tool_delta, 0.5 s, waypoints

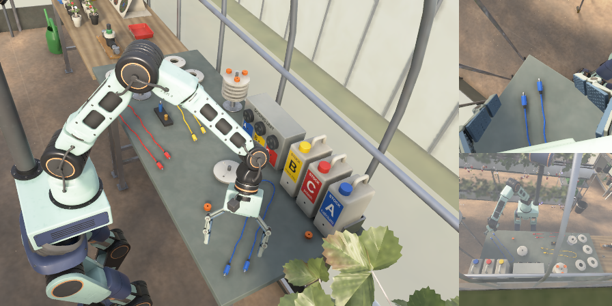R 109 905 572, -9 90 -42, -98 0 20, 138. Base. Camera 1015, 8 68 73, 99 -11 0

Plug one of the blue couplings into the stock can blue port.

R483500536500500500440 B500500500
